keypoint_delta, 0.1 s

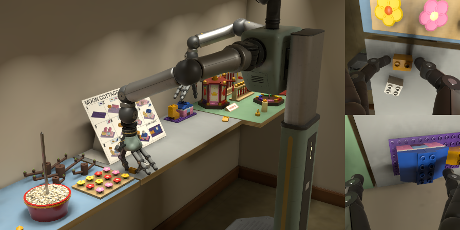R 93 727 2473, -6 99 -8, -59 -10 -80, 126, tips 0 -75 145, 23 101 130, 0 74 147, -23 102 129. L -163 802 1694, 5 100 -4, -83 6 55, 38, tips 0 29 145, 23 -101 131, 0 -27 146, -23 -102 129. Base. Camera 1603, 0 32 95, 100 0 0

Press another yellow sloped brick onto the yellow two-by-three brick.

R501495500496499496503500504t500507500i500502498m500493500r500500500 L500500500507500496492501506t500493500i500498498m500506500r500500501 B500500500
